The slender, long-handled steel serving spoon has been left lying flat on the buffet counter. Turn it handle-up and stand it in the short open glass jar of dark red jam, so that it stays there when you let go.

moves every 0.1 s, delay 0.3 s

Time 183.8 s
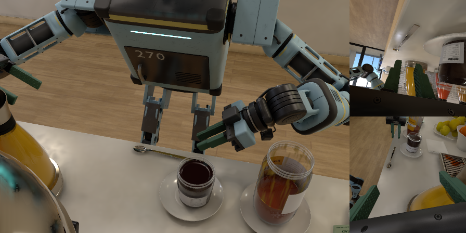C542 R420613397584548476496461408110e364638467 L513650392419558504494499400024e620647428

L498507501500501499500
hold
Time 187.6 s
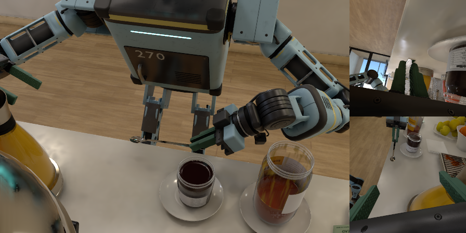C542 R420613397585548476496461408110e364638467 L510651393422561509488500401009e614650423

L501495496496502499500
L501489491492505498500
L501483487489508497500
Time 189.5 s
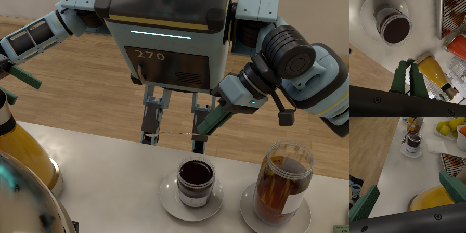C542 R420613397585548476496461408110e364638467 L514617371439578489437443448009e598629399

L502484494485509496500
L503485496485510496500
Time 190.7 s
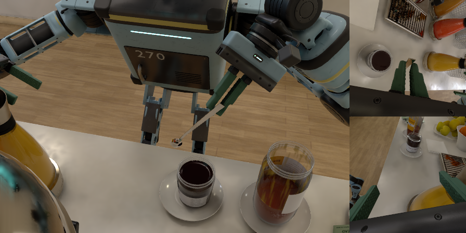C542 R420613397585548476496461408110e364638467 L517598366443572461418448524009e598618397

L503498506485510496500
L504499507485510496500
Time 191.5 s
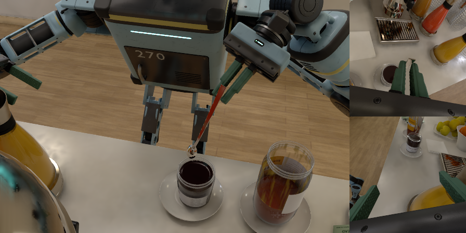C542 R420613397585548476496461408110e364638467 L520596371438559448427481566009e607621404

L501503505493504498500
L500501503497502500500
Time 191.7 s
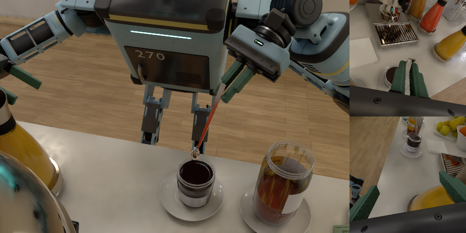C542 R420613397585548476496461408110e364638467 L521597373436555447432490573009e610623406

L500501501499501500500
hold
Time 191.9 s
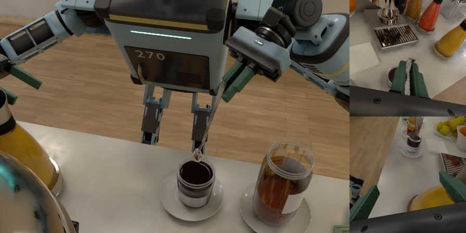C542 R420613397585548476496461408110e364638467 L521598375435553446435498576009e612624408

hold
L500506499
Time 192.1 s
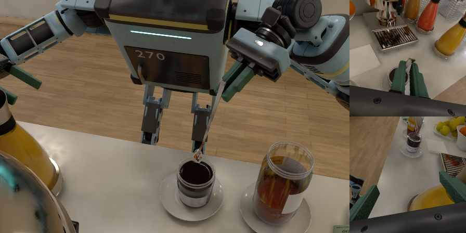C542 R420613397585548476496461408110e364638467 L521599375434552446436500577009e613624409

L499514498
L499521498
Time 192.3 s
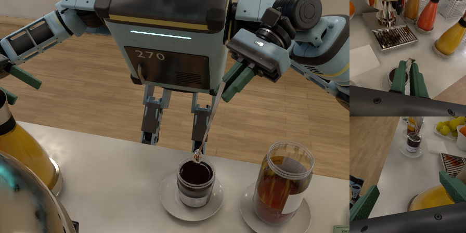C542 R420613397585548476496462408110e364638467 L521599375434552446437500577009e613625409

L498526498
L498529498
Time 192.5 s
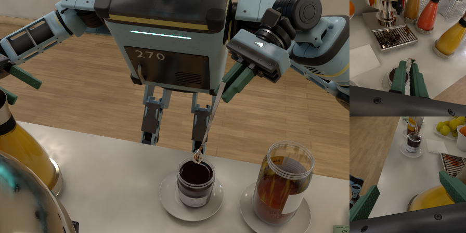C542 R420613397585548476496461408110e364638467 L521600375434552446437500577009e613625410

L498529498
L499526498
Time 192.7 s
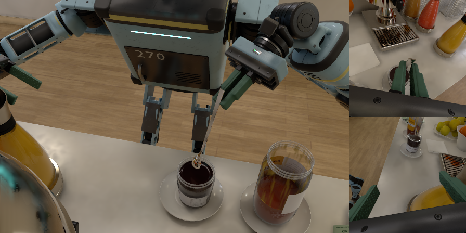C542 R420613397585548476496461408110e364638467 L521604375434552446437500577009e615627412

L499523499
L499520500
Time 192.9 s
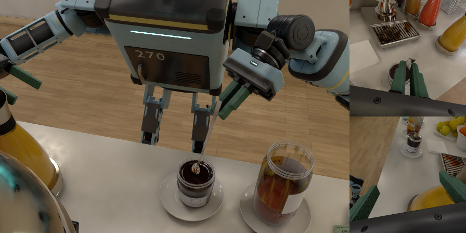C542 R420613397585548476496461408110e364638467 L520611374434552446437500578009e617631415

L500517500
L501513500
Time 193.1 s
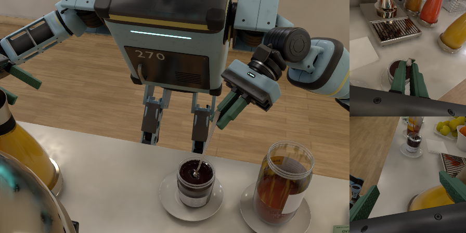C542 R420613397585548476495461408110e364638467 L520617374434551446437500578009e618633417

L500510500
L500506500
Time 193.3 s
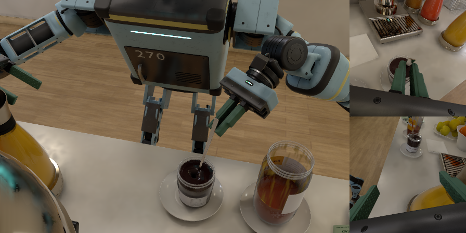C542 R420613397585548476496461408110e364638467 L520621374434551446437500578009e620635420

L500504500
hold
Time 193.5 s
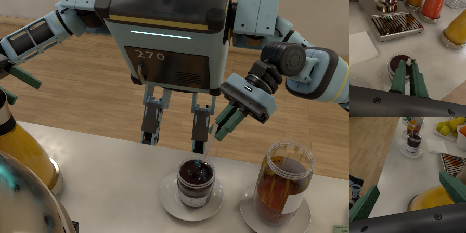C542 R420613397585548476496461408110e364638467 L520624374434552446437500578009e621636421

hold
L500500500
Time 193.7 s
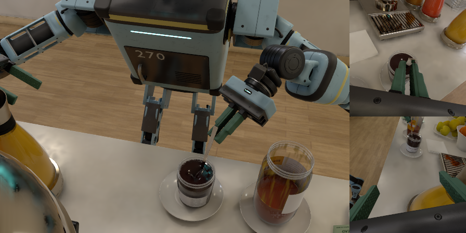C542 R420613397585548476496461408110e364638467 L520626374434552446437500578009e621636422

hold
hold
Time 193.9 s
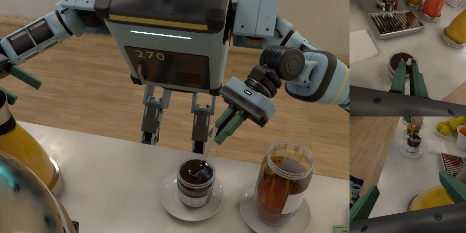C542 R420613397585548476496461408110e364638467 L520626374434552446437500578009e621636422

hold
L500500500500499501527
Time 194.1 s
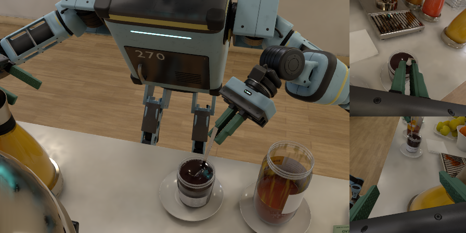C542 R420613397585548476496461408110e364638467 L520626374434552446437500578009e621636422

hold
L500500500500500500500
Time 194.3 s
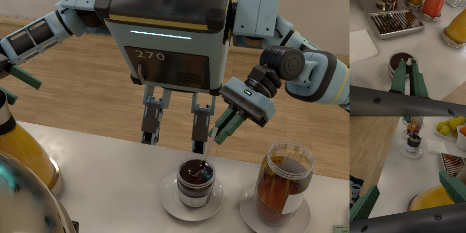C542 R420613397585548476496461408110e364638467 L520626374434552446437500578009e621636422

hold
hold
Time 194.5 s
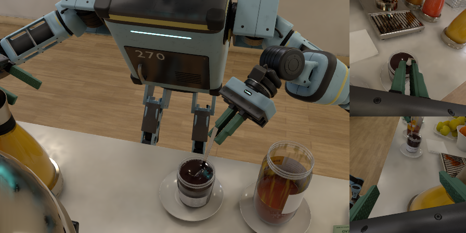C542 R420613397585548476496461408110e364638467 L520626374434551445436500577009e621636422

hold
hold
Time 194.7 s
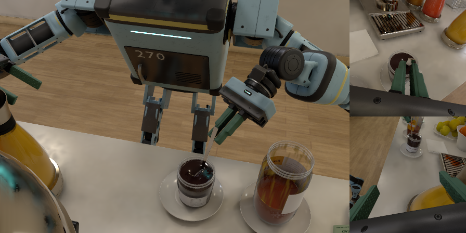C542 R420613397585548476496461408110e364638467 L520626374434551445436500577009e621636422

hold
L500499500500500500520
